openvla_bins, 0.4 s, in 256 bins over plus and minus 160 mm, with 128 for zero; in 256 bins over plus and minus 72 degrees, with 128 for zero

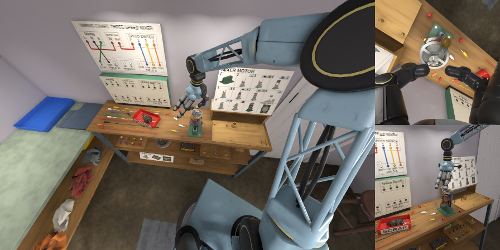R 51 -108 780, 2 59 80, -91 35 -24, 29, tips 0 -27 158, 30 123 158, 0 25 160, -30 124 157. Camera 806, 0 -58 -81

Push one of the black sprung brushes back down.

95 127 123 116 114 83 47 128 128 128 128 129 127 128 128 128 128 128 128
